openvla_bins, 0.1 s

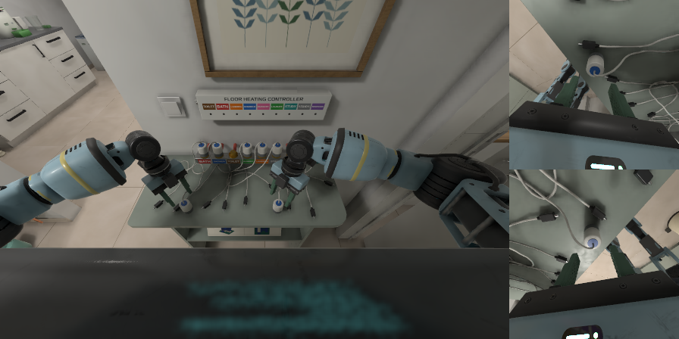R 89 95 587, -18 76 62, 71 54 -46, 56. L -255 92 582, 19 75 64, 66 -58 48, 56. Base. Head 0 51. Camera 605, 0 -63 -77

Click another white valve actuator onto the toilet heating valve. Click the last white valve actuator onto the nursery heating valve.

128 128 128 128 128 128 130 128 129 129 128 128 128 130 128 128 128 128 128
